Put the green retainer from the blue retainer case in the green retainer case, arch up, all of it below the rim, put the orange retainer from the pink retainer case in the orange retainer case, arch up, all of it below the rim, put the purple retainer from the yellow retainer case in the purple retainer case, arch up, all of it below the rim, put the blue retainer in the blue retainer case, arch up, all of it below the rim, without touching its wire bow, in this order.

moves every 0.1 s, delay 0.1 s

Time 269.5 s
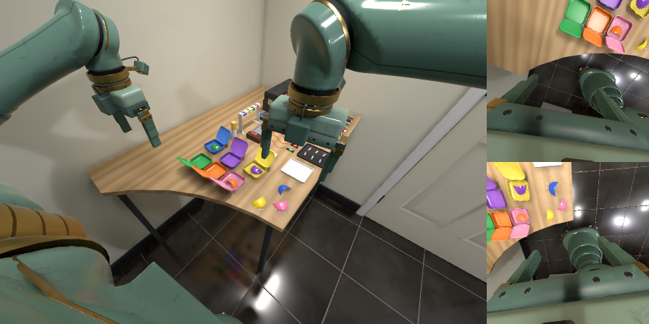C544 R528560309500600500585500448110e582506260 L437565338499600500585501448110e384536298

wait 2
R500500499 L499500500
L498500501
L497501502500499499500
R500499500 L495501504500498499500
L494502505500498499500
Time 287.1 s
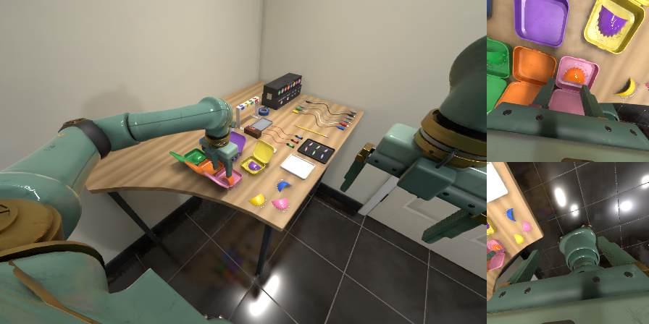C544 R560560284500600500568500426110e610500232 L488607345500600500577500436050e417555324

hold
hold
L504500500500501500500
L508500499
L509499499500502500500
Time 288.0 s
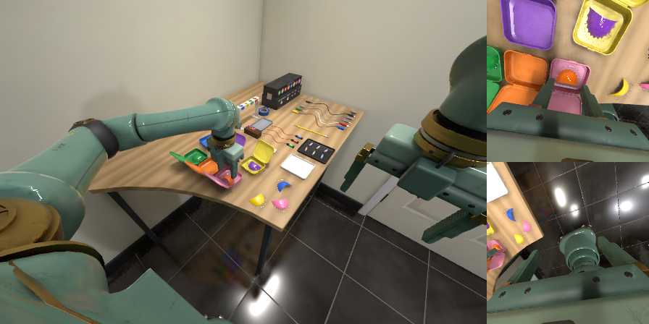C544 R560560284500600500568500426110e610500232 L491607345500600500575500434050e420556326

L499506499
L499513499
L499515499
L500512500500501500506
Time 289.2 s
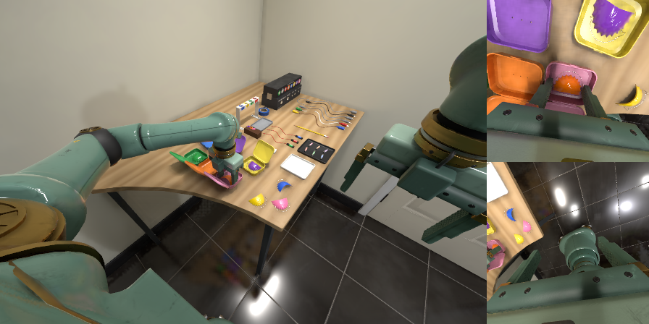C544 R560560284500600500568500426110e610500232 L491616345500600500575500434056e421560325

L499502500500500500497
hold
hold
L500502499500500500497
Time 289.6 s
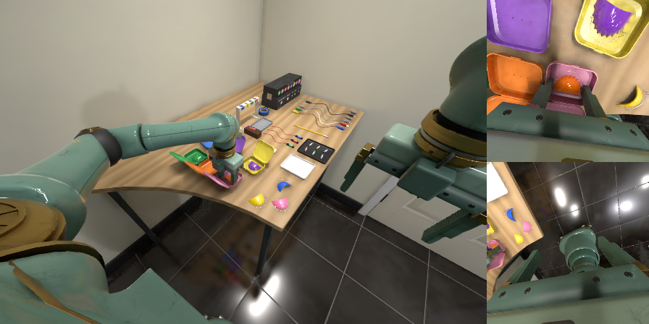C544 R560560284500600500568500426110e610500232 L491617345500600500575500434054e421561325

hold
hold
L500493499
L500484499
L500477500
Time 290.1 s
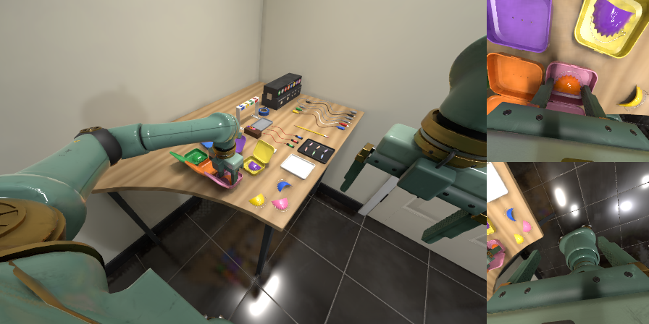C544 R560560284500600500568500426110e610500232 L491616344500600500575500434053e421560325

L499477499
L496481502
L491486505
L483492509
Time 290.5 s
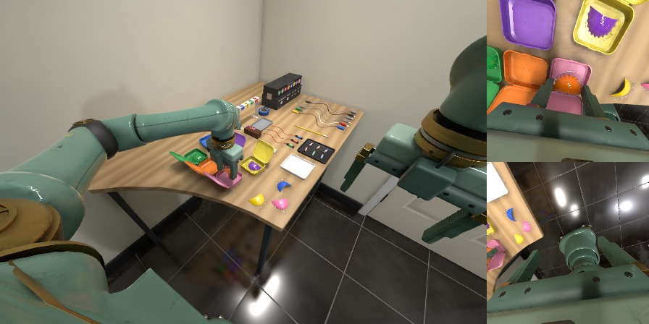C544 R560560284500600500568500426110e610500232 L491607345500600500575500434053e420556326

L477495513500501500500
L470498516
L467500518500501500500
L470503517
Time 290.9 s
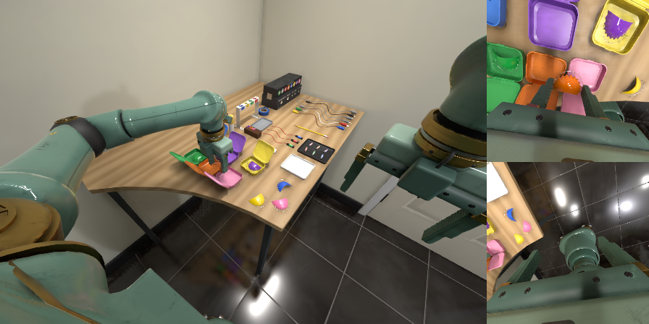C544 R560560284500600500568500426110e610500232 L482605350500600500574500433053e413553323

L475504515
L483506510
L489505506
L495502502501501500500
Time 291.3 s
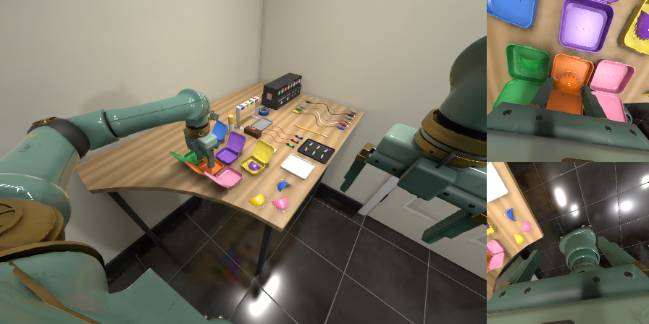C544 R560560284500600500568500426110e610500232 L471607357500600500574500433053e408552320

L498500500
hold
hold
L504499500500501500500
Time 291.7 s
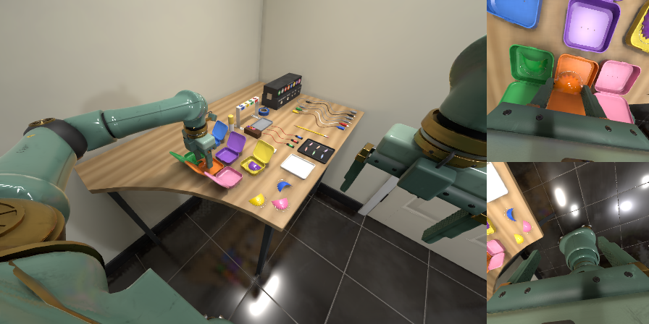C544 R560560284500600500568500426110e610500232 L470608357500600500573500432053e407552320

L509499500
L510500499500502500500
L508500499500502500500
L505500500
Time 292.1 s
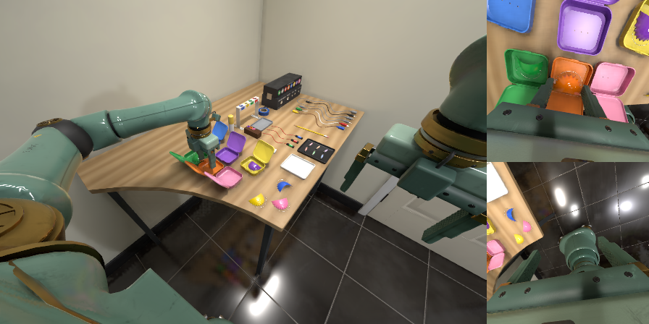C544 R560560284500600500568500426110e610500232 L473608357500600500572500430053e409553321

hold
hold
hold
L500500499499500499500
L500503499498500498500
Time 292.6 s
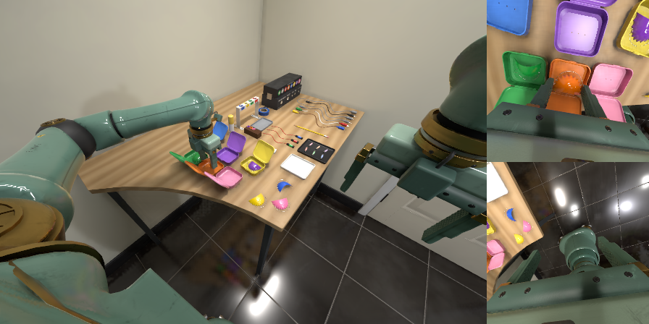C544 R560560284500600500568500426110e610500232 L474608357500600500571500430053e410553321

L500505499498500497500
L500505499497500497500
L500505499497500497500
L500505500498500497500
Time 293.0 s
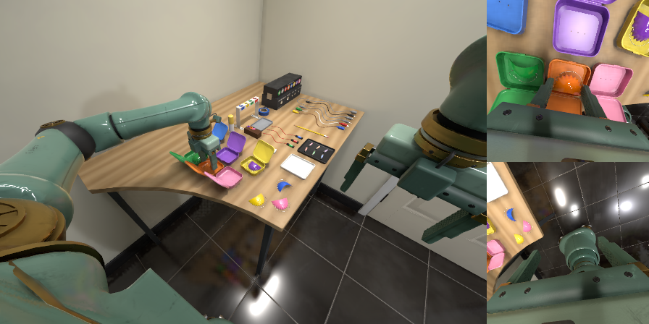C544 R560560284500600500568500426110e610500232 L474610357504600496571494430053e410554321

L499505500
L498505500
L498505501
L499504501500500501500
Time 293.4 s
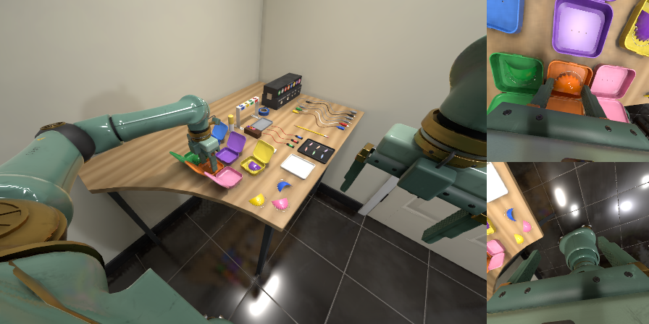C544 R560560284500600500568500426110e610500232 L474612357506600495571492430053e409555320

L500504500502500502500
L500505500503500503500
L500505499504500504500
L500504499503500504500
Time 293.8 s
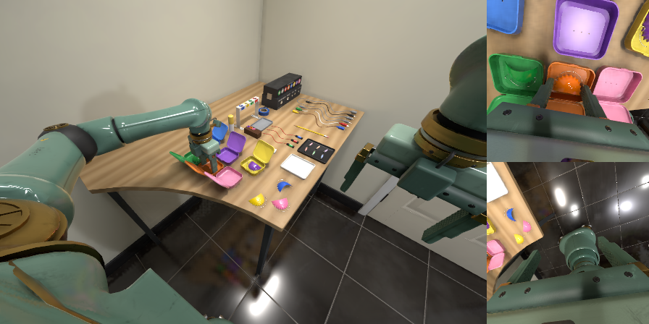C544 R560560284500600500568500426110e610500232 L474614358503600498571496430053e410556320

L500503499
L500502499501500501506
hold
L500500500500500500500
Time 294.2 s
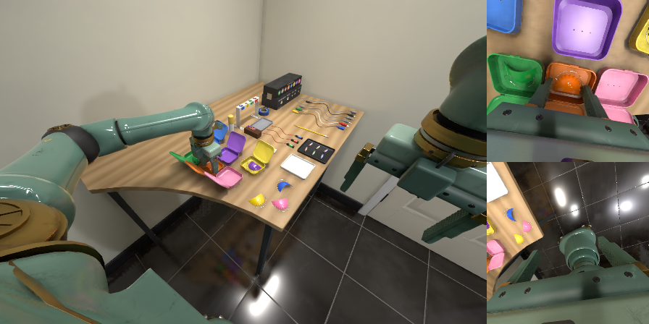C544 R560560284500600500568500426110e610500232 L474616357500600500571500430058e411556321

hold
L500500500500500500497
hold
hold
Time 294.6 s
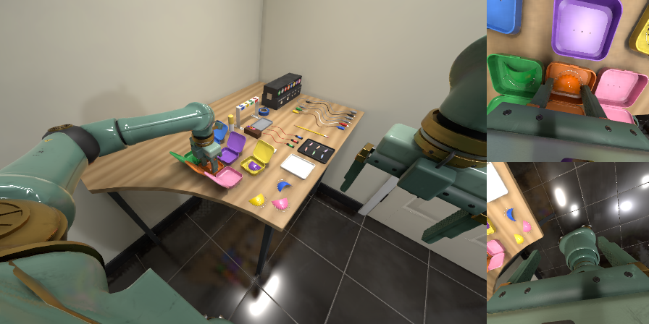C544 R560560284500600500568500426110e610500232 L474616357500600500571500430054e411556321

hold
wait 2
L500493499
L500486499
L500480499
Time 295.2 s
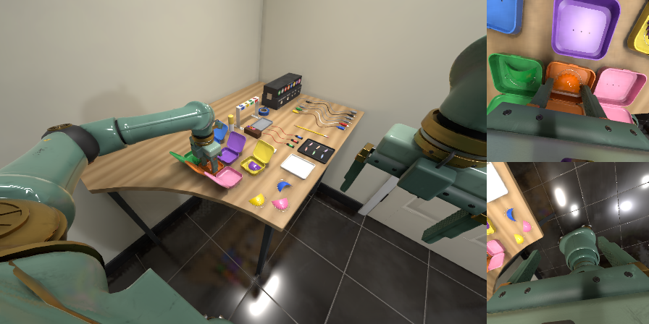C544 R560560284500600500568500426110e610500232 L474614357500600500571500430054e411556321

L500478500
L506482500
L512487501500500500496
L522493502
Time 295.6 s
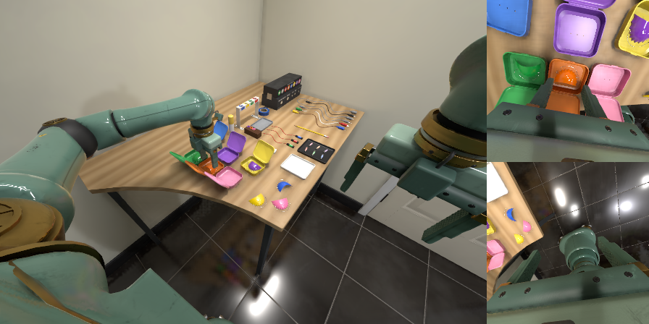C544 R560560284500600500568500426110e610500232 L476606358500600500571500430054e411553322

L530496503499501500500
L538499505
L543500505500501500500
L546502505
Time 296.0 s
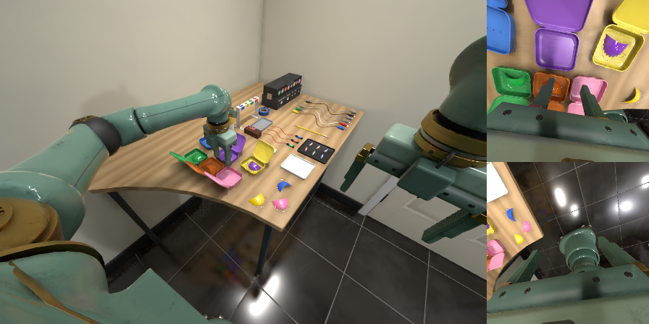C544 R560560284500600500568500426110e610500232 L489605359500600499571500429050e421555326

L545502505501501499500
L540503505501502499500
L532503503
L522503502
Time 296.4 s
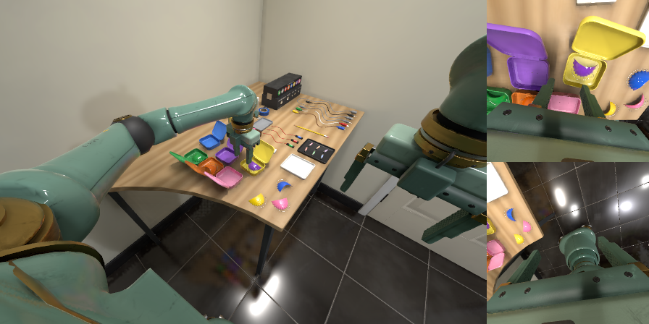C544 R560560284500600500568500426110e610500232 L507606361500600500569500428050e439557331

L514502501
L507501501
L502500500500500500500
hold
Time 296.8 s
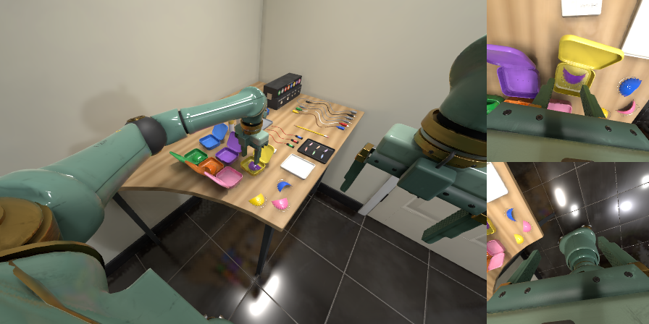C544 R560560284500600500568500426110e610500232 L512607362500600500569500428050e445557331

hold
L504499500500501500500
L508499499500502500500
L509499499500503500500
L507500499
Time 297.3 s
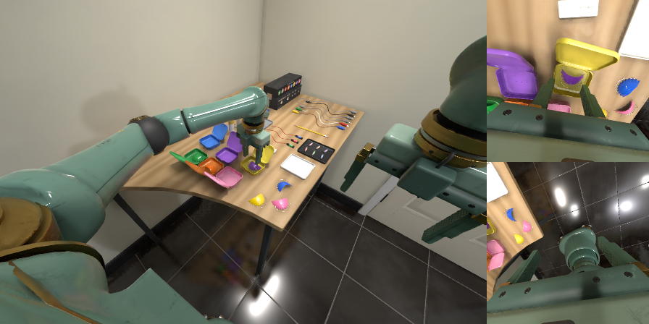C544 R560560284500600500568500426110e610500232 L514607362500600500568500427050e447557331

L504500499
hold
hold
L499507500
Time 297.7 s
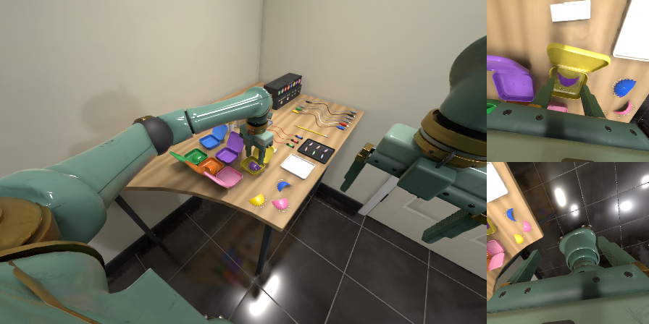C544 R560560284500600500568500426110e610500232 L516607361500600500567500426050e449557331

L499514499
L499515499
L499512500501500500506
L500509500
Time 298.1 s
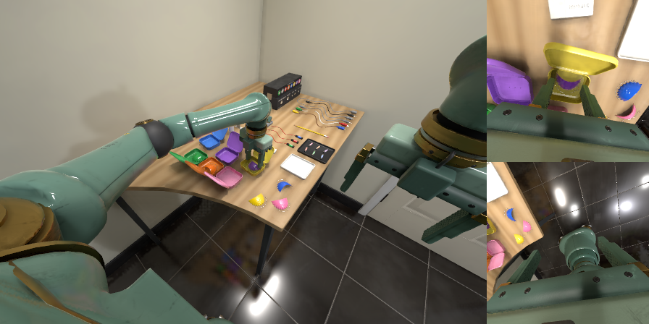C544 R560560284500600500568500426110e610500232 L516612361500600500567500426050e449560331

L500506500
L500505499
L499505499
L499505499
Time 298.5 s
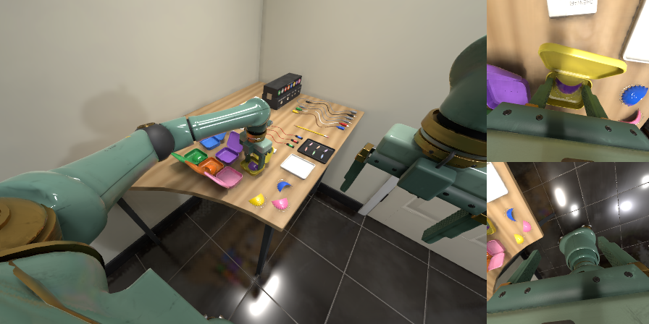C544 R560560284500600500568500426110e610500232 L516615361500600500567500426056e449561330

L500504500
L500503500
L500503500
hold
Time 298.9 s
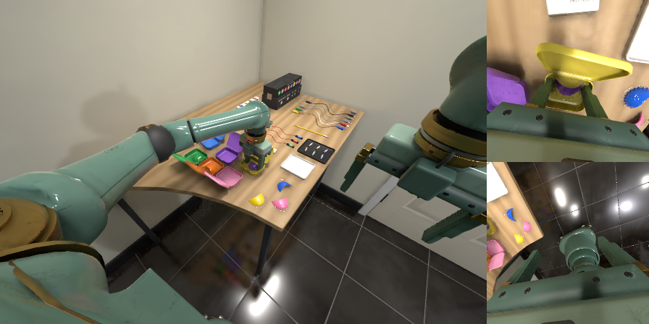C544 R560560284500600500568500426110e610500232 L516616362500600501567501426056e450562330

hold
L500503499499500500497
hold
L500503499500500499497
hold
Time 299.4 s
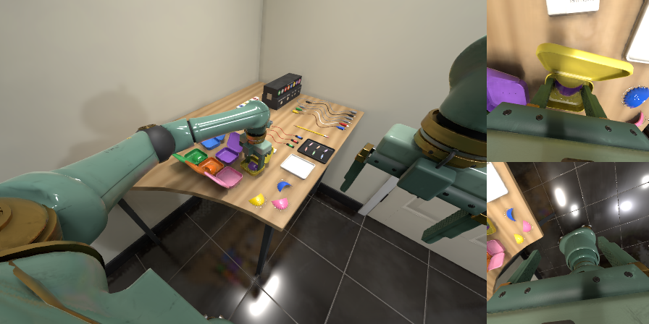C544 R560560284500600500568500426110e610500232 L516616362500600500567500426054e450562330

hold
L500503499499500500500
hold
hold
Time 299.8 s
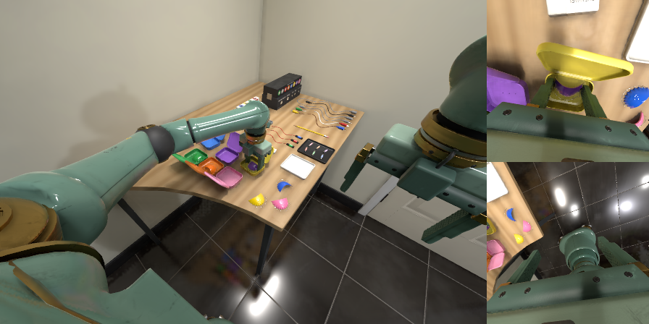C544 R560560284500600500568500426110e610500232 L516616362500600501567500426053e449562330

L500494499
L500485499
L500477500
L499476500e499491503
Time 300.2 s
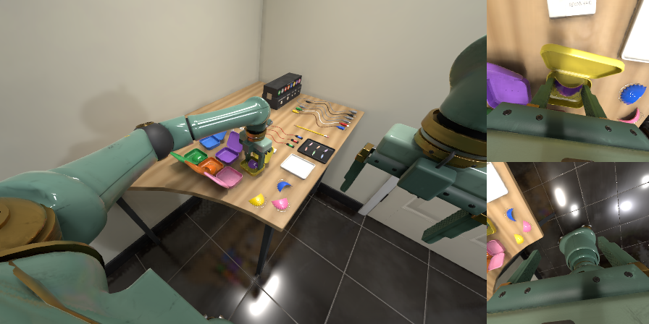C544 R560560284500600500568500426110e610500232 L515612361500600500567500426053e449561330

L494479502500499500500e496493502
L488484505500498500500
L478488510500496500500
L469493514500495500500
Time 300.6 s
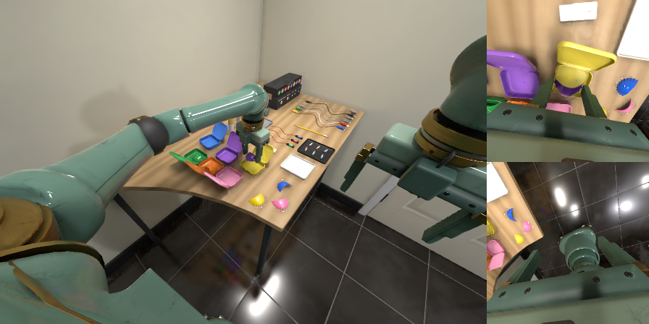C544 R560560284500600500568500426110e610500232 L512605363500600500568500427053e447557331

L460498518500494500500
L456501520500493500500
L459504519500493500500
L466506515500495500500
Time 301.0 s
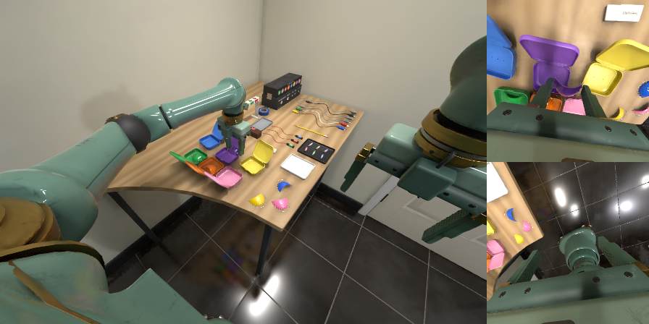C544 R560560284500600500568500426110e610500232 L496604371501600500575500434053e436556330

L476508511500496501500
L485507507
L493504503500499500500
hold
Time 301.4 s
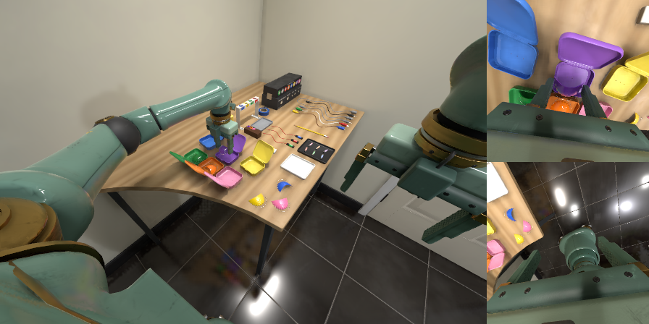C544 R560560284500600500568500426110e610500232 L487607376500600500578500437053e431556329

hold
hold
L504500499500501500500
L509499499500502500500
L510499499500502500500
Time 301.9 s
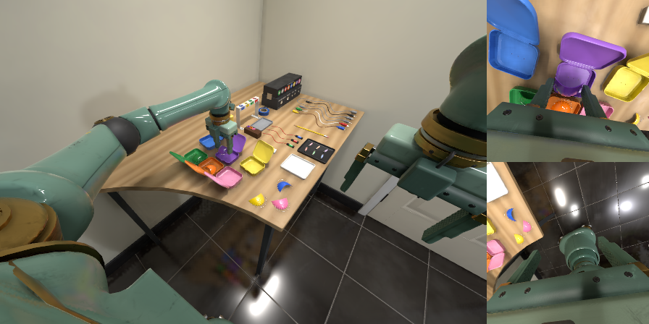C544 R560560284500600500568500426110e610500232 L487608376500600500578500437053e431556329

L509500499500502500500
L505500500
hold
hold
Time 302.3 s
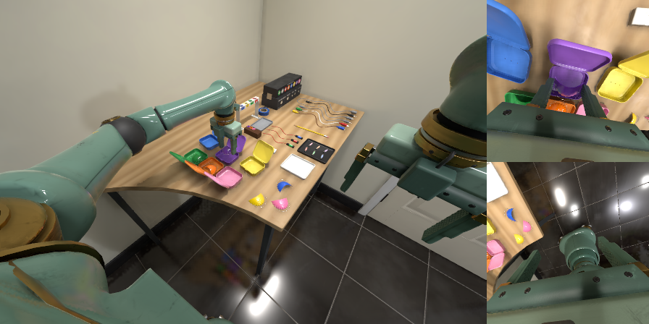C544 R560560284500600500568500426110e610500232 L491608376500600500576500435053e434557330

hold
L500501499500500499500
L500503499499500498500
L500504499498500497500
L501505499497500496500
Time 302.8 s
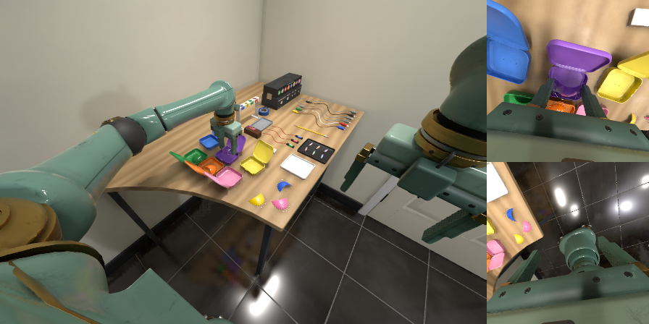C544 R560560284500600500568500426110e610500232 L491608376502600499576498435053e433557330

L501505499497500496500
L500505500
L498505501
L498505501
